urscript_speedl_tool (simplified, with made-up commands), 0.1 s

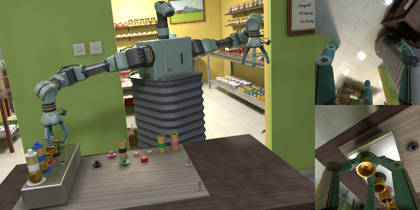R -506 436 1272, 1 100 0, 63 -1 -78, 39, tips 0 -29 146, 23 6 144, -17 24 145. L 555 224 1757, 0 100 0, -36 0 -93, 142, tips 0 82 147, 71 -41 147, -71 -41 147. Base. Camera 561, -2 23 97, 100 10 0

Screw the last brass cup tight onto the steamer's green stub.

right: speedl(in_tool([-0.001, 0.012, -0.002, -0.01, 0.01, 0.29]), a=5)
right: rq_move(216)
right: set_thumb([0.000, 0.010, -0.007])
right: set_index([0.001, 0.026, 0.008])
right: set_middle([0.000, 0.000, 0.000])
left: speedl(in_tool([0.005, 0.001, 0.002, 0.00, 0.00, 0.00]), a=5)
left: rq_move(0)
left: set_thumb([0.000, 0.000, 0.000])
left: set_index([0.000, 0.000, 0.000])
left: set_middle([0.000, 0.000, 0.000])
set_base([0.000, 0.000, 0.00])
